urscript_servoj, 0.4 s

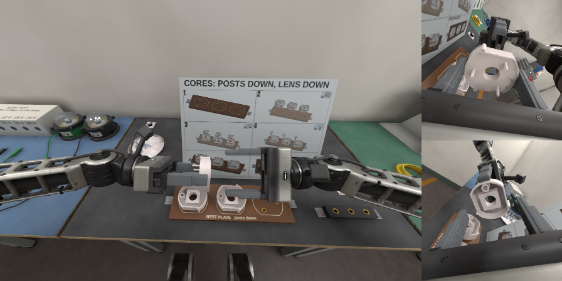R joints 39 69 -69 131 -15 30 -153, 285 -44 948, 0 100 0, 71 0 71, 77. L joints 62 66 -91 132 -10 22 -68, 285 20 944, -1 -100 -8, -74 -5 67, 75. Torso joints 342. Base. Head 0 46. Camera 121 0 1217, 70 0 -72, 0 -100 0
servoj([0.6867, 1.1970, -1.2116, 2.2870, -0.2619, 0.5190, -2.6751]) # right
rq_move(77) # right
servoj([1.0766, 1.1433, -1.5961, 2.3106, -0.1707, 0.3786, -1.1900]) # left
rq_move(81) # left
set_torso([0.342])
set_base([0.000, 0.000, 0.0000])
set_head([0.0009, 0.7986])

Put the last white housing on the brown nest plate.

servoj([0.6863, 1.1962, -1.2113, 2.2859, -0.2617, 0.5196, -2.6757]) # right
servoj([0.9595, 1.0670, -1.5133, 2.2896, -0.0904, 0.3519, -1.2649]) # left
rq_move(104) # left
